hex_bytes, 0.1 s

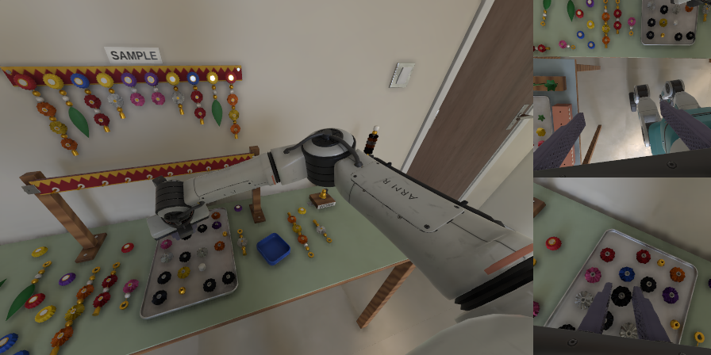R -255 450 371, -29 87 41, 82 0 58, 35. L -323 134 -32, 0 100 0, 90 0 43, 128. Head -26 33. Camera 512, 0 55 83, 100 0 0

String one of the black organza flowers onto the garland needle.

8088C47307E980582ABF2800800800800800800000800800
